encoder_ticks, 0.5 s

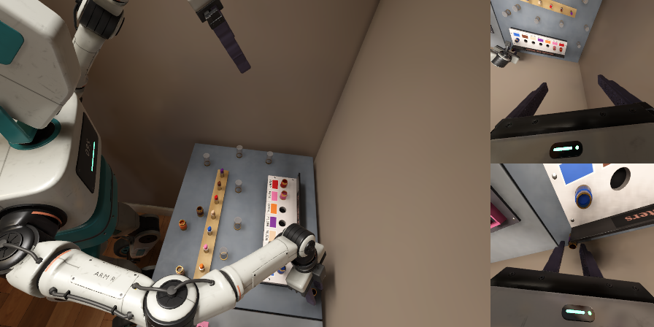R joints 95 36 -113 58 -101 68 -102, 660 -415 46, 26 -32 -91, 78 63 0, 38. L joints 139 -3 -85 35 98 -108 40, 533 39 549, 50 0 -87, 0 100 0, 128. Torso joints 316. Base. Camera 383 -514 858, 21 58 -79, 96 -28 5
3124,2462,766,2712,897,2825,893,38,3633,2016,1078,2443,3167,823,2501,128,316,0,0,2048

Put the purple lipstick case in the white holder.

3107,2458,765,2705,892,2810,898,0,3632,2016,1078,2443,3167,823,2501,128,316,0,0,2048
